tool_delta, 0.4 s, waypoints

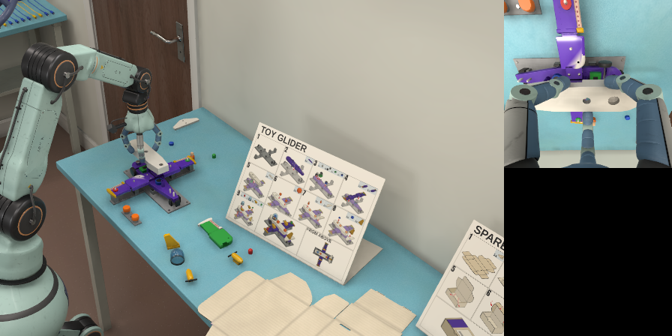R -330 1183 1769, 0 100 0, -12 0 99, 61, tips 0 -37 146, 32 16 146, -37 21 147. Base. Camera 1300, 0 57 82, 100 0 0

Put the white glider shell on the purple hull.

R500499508500500500486t500503498i494499499m511493498
